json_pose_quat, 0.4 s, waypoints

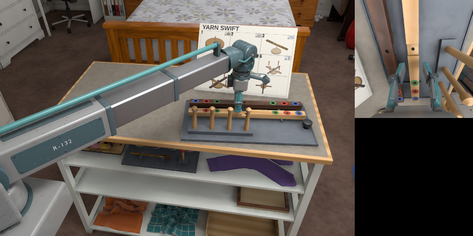R 686 -565 72, 0 1 -100, -100 -8 0, 43. Base. Camera -293 -534 778, 76 17 -62, 18 -98 -4
{"arm": {"position": [0.686, -0.565, 0.072], "rotation": [0.002, -0.734, 0.679, 0.003], "gripper": 0.043}, "base": [0.000, 0.000, 0.000]}

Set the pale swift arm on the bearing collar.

{"arm": {"position": [0.686, -0.566, 0.042], "rotation": [0.001, -0.734, 0.679, 0.002]}}
